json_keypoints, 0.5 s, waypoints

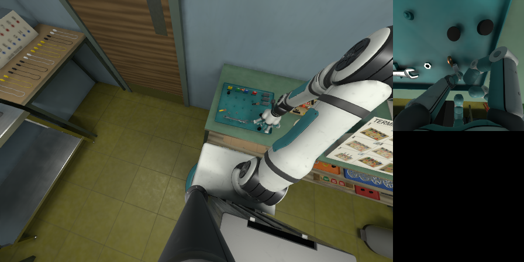R 461 -119 28, 0 0 -100, -77 -64 0, 23, tips 0 4 145, 25 -9 108, 16 22 108, -16 22 108, -26 -9 108. Base. Camera -5 202 818, 35 10 -93, 28 -96 0
{"arm": {"points": [461.6, -119.2, 148.2, 477.6, -105.7, 28.1, 444.9, -133.1, 28.2], "thumb": [0.0, 3.6, 144.9], "index": [25.3, -8.7, 108.1], "middle": [15.9, 22.1, 108.4], "ring": [-15.6, 22.2, 107.9], "little": [-25.8, -8.5, 108.2]}, "base": [0.0, 0.0, 0.000]}

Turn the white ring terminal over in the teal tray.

{"arm": {"points": [463.6, -122.5, 158.5, 479.7, -109.0, 38.4, 446.8, -136.5, 38.6], "thumb": [0.0, -4.6, 148.7], "index": [25.2, -8.7, 108.4], "middle": [15.8, 21.7, 108.6], "ring": [-15.8, 22.3, 108.5], "little": [-25.7, -8.3, 108.4]}, "base": [0.0, -0.2, 0.000]}
